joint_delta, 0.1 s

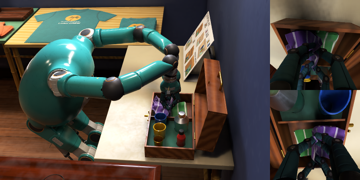R joints 130 61 -87 83 -77 92 49, 593 -186 885, 0 -6 -100, -100 -1 0, 0, tips 0 -6 144, 12 7 146, -12 6 147. L joints 129 28 -78 59 -74 80 60, 593 -100 879, 0 -27 -96, 100 1 0, 0, tips 0 8 145, 12 -6 146, -12 -6 147. Torso joints 326. Base. Camera 640 -1384 1825, -14 81 -57, 99 13 -6

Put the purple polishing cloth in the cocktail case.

R481460496423483487458501t500523487i500482491m500478489 L489457497394495500432501t500476486i500517491m500520489
